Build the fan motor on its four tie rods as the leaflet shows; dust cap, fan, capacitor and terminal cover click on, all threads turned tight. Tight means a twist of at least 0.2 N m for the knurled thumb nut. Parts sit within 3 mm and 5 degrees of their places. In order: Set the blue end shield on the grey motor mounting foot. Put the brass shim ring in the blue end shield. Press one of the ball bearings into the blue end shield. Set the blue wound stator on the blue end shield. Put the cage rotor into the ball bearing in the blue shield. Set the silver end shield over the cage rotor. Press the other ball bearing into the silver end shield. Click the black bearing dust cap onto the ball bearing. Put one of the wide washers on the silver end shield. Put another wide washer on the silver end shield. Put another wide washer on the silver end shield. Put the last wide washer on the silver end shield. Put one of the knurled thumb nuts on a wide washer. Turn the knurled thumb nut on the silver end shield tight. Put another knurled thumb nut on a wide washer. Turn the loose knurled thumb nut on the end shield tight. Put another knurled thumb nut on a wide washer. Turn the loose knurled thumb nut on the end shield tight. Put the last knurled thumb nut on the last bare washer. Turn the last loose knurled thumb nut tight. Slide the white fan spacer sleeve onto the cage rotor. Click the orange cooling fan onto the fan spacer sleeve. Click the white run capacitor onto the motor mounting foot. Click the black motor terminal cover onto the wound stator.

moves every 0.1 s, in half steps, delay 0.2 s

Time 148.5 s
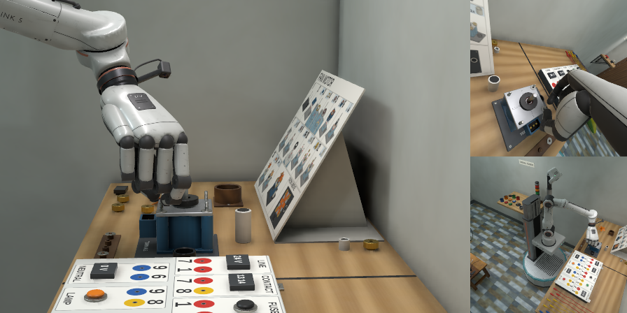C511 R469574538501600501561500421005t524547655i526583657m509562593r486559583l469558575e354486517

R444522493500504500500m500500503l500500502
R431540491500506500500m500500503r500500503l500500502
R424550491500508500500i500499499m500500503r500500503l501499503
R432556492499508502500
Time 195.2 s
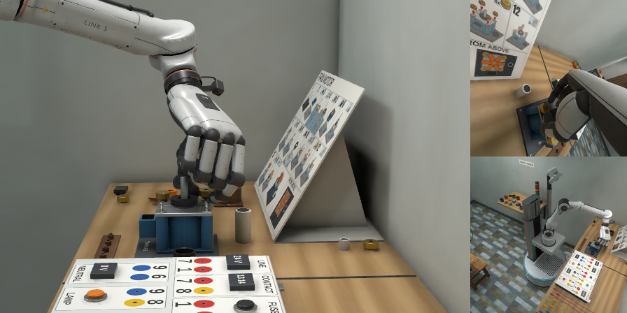C511 R487577555482597484568500426015t519538656i525588656m509561605r486557593l470556584e384493534

R446498497t501503499
R438496457
R465500442t499499501i500496499
R510500458i500494498
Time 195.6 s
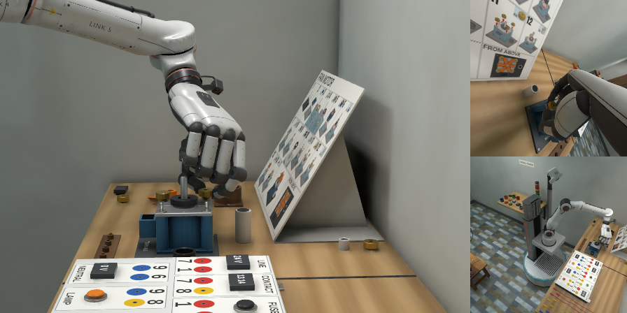C511 R485577559483597482568499427010t525546654i525594658m509561605r486557593l470556584e386494537

R550502498i500499499
R559498538
R527498555
R487500540t506510497
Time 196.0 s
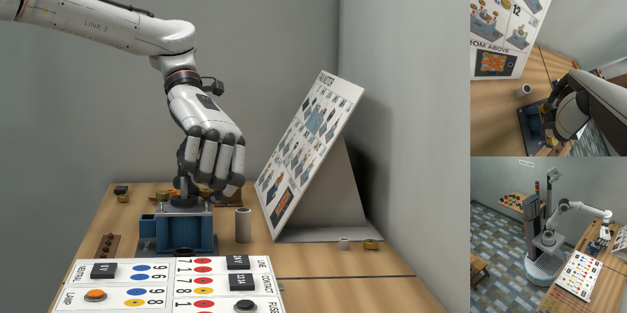C511 R486577553482597483568500426012t520541656i525588656m509561605r486557593l470556584e384493534

R449498496t502504498
R439494458t500501499
R465498442
R510498458t499499501i500494499
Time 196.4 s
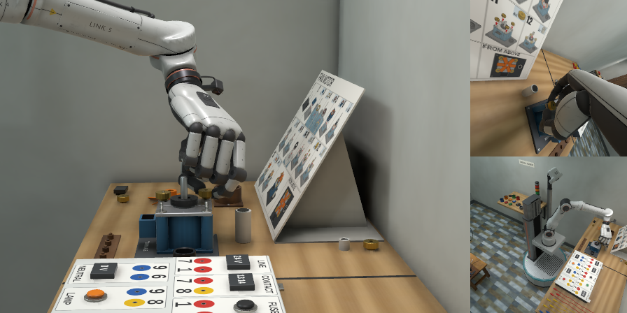C511 R485577559483597482568499427010t525547654i525594658m509561605r486557593l470556584e386494537

R549502500i500499500
R559500538
R528498554t505504499
R487500540t506509497
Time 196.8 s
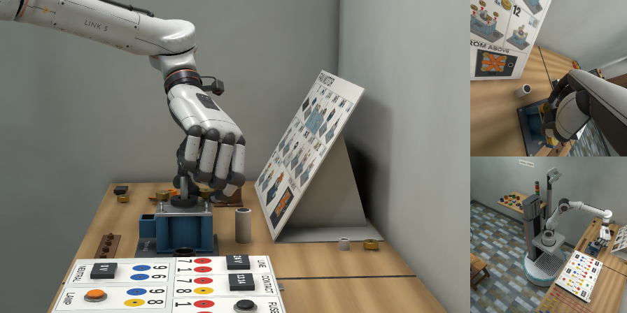C511 R486577554482597483568500426011t520542656i525588657m509561605r486557593l470556584e384493534

R448498498t502503499
R438496457
R465498442t499499500
R511498456i500494498
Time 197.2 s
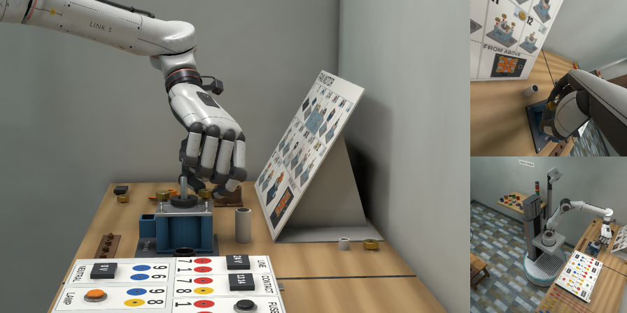C511 R485577559483597482568499427010t525546654i524594658m509561605r486557593l470556584e386494537

R550502498i500498500
R558500540
R527498555t505504499i500501500
R487500540t506509498i500500499
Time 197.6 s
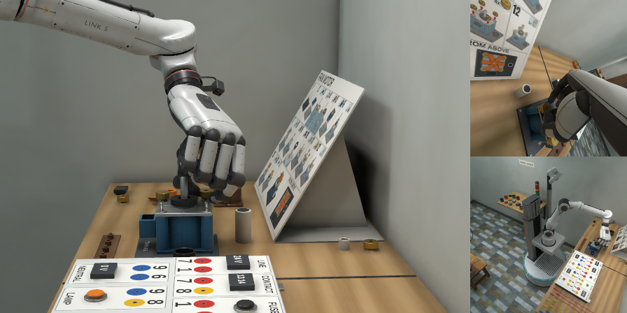C511 R487577555482597484568500426015t518538656i525588657m509561605r486557593l470556584e384493534

R448498498t502503499
R438496457
R465498442t499499500i500496500
R510498458i500494499
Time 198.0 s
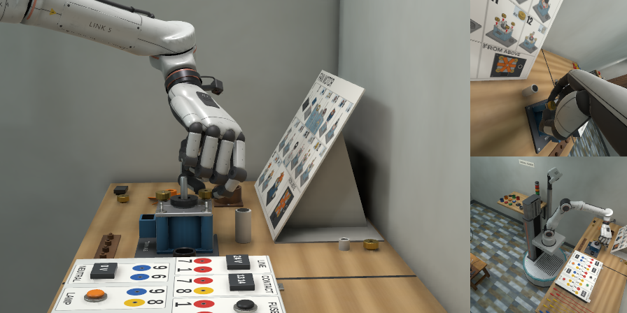C511 R486577561483597482568499427009t525546654i525592657m509561605r486557593l470556584e386494537

R549502500i500499500
R560498537
R534498543
R501500523t506509498
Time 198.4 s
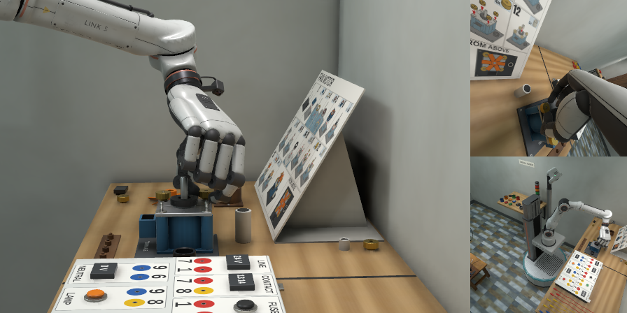C511 R487577555482597484568500426015t519538656i525588657m509561605r486557593l470556584e384493534

R485498507
Rt500501500
hold
Rt499499500
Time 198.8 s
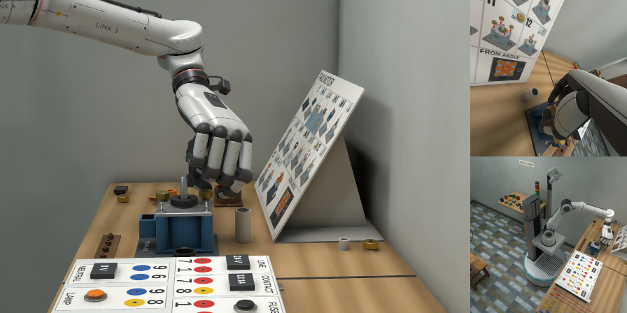C511 R489577560482597483568499426007t526546655i525588657m509561605r486557593l470556584e388495538

R497498501
R493498510
R483498515
R460498487
R445498452
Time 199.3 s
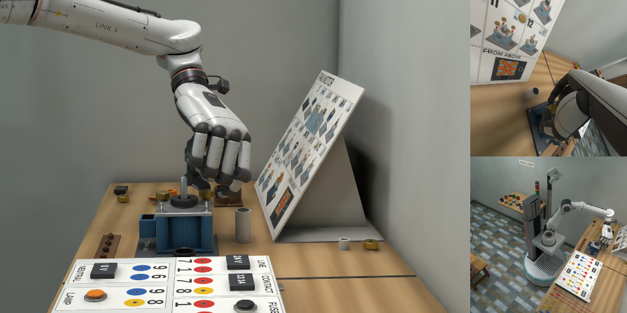C511 R488577562482597483568499426008t524545655i525588657m509561605r486557593l470556584e388495538

R465500442i500495499
R511498456502500501500i501494498
R550502498
R559500538i499500500
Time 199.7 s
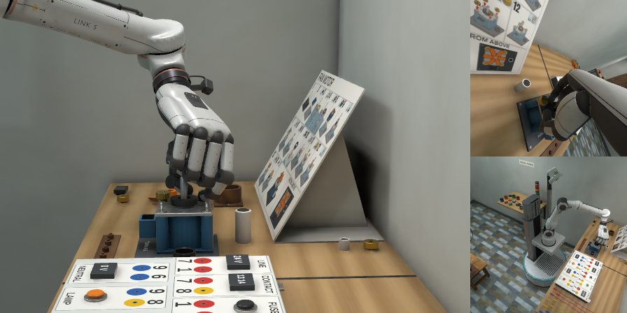C511 R482577554482597483568500427008t524545655i525588657m509561605r486557593l470556584e381491533

R527498555i499500500
R487498540t506509497
R448498498t502503499
R439496458t500501500
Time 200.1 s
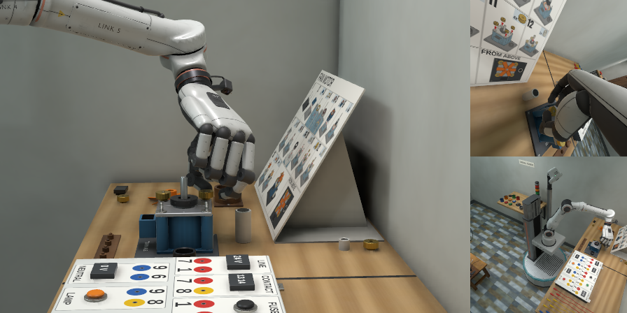C511 R490577560481597483568500427010t523543655i525588656m509561605r486557593l470556584e389495538

R465498442i500496499
R511498456t499499500i501494498
R549502500i500498500
R558500540i500499500
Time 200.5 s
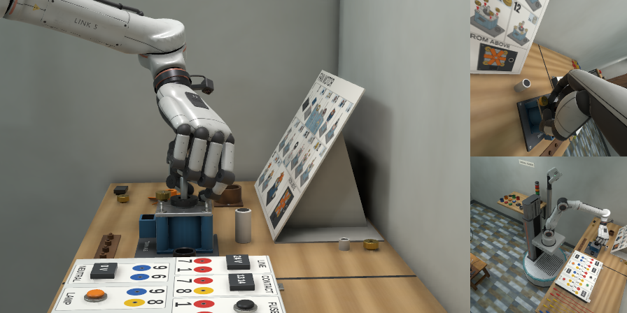C511 R482577553482597483568500427008t525546654i525589657m509561605r486557593l470556584e381491533

R527498555
R485500539t506509498
R447498495t502503499
R440496456t500501500
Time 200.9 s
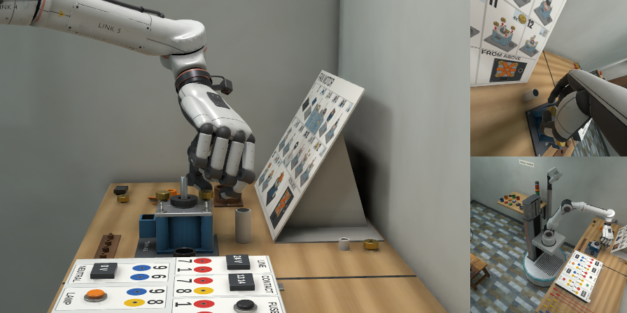C511 R489577561481597483568500427009t524544655i525588657m509561605r486557593l470556584e389495538

R465498442t499499500i500496499
R510498458i500494498
R549502500i500499499
R558500540i500499500
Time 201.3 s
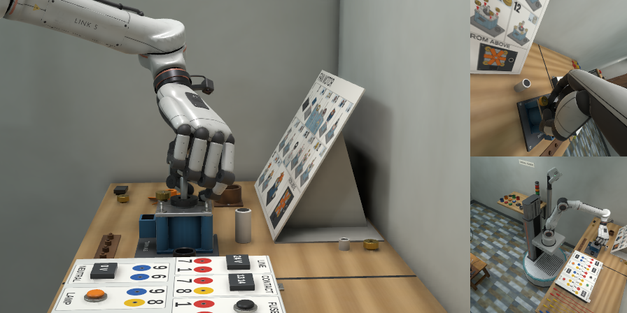C511 R482577553482597483568500427008t525545654i525588657m509561605r486557593l470556584e381491533

R528498554t504504499i500500501
R490496539t506510497
R449498496t502504499
R438496457t500501500
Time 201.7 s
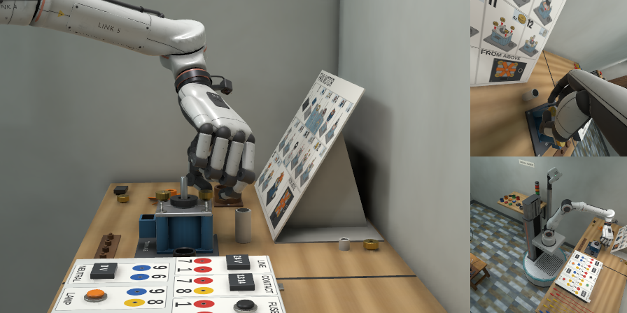C511 R490577560481597483568500427011t524543655i525588657m509561605r486557593l470556584e389495538

R464500443t499499501i500497499
R505500457i500495498
R526502484
R522498503i500499500
